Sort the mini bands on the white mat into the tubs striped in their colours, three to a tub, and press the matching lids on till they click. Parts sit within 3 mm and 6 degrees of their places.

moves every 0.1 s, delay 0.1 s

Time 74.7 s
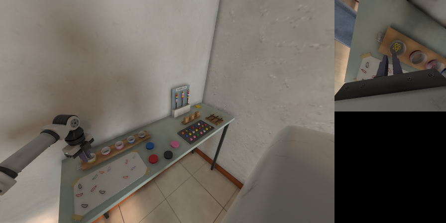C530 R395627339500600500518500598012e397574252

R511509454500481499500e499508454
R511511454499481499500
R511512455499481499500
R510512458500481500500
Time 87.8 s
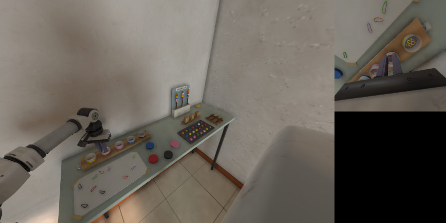C530 R409627352500600499401500490012e400570263

R508510448500515500500
R508511449500516499500
R507512450499516499500
R507512452499515500500
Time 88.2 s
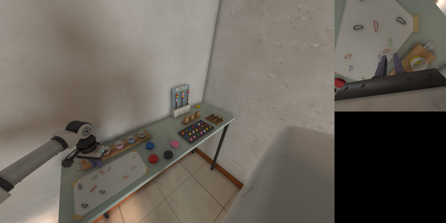C530 R412630331500600500401500512018e397571242

R506511461500514500500
R504509472500512499500
R502507485499507499500
R501505495
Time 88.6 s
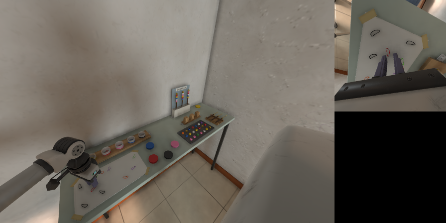C530 R415634314500600500405500532018e398574226

R500503500
hold
hold
hold
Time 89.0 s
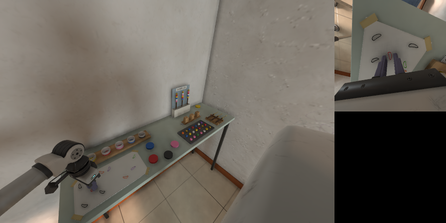C530 R415636313500600499406501534018e398574225

R500505500
R500509500
R500507500
R500503500
hold
